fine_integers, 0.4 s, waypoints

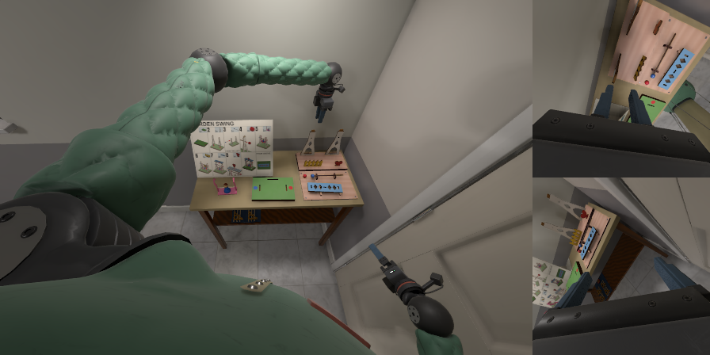R 456 -298 115, 77 29 -57, -12 -81 -58, 110. L 963 96 291, 0 0 -100, -86 -52 0, 28. Base. Head 23 52. Camera 130 28 820, 56 25 -79, 39 -92 0
45625,-29849,11514,-23567,5003,-10646,11000,96286,9588,29140,-27340,15466,24,2842,0,0,0,4059,9033

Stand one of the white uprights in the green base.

45607,-29871,11483,-23570,5005,-10640,11000,97074,11172,23701,-26483,16889,-3,2841,-1,-7,1,4038,9024
